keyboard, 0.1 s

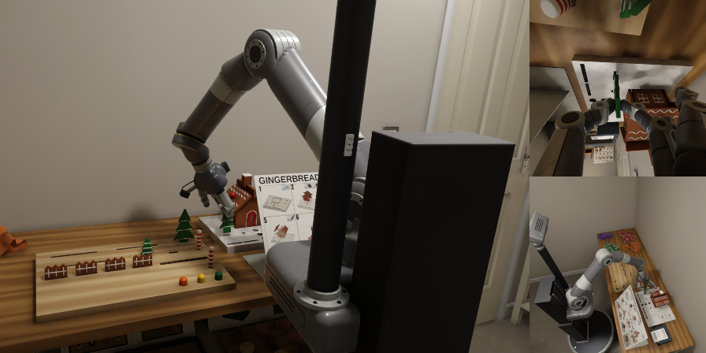R -84 486 1342, 39 86 33, -51 -10 85, 2, tips 0 -14 175, 30 101 174, 0 11 177, -30 95 177. Base. Camera 594, 2 26 96, 100 -7 0

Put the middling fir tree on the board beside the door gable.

> a1 f2 x2
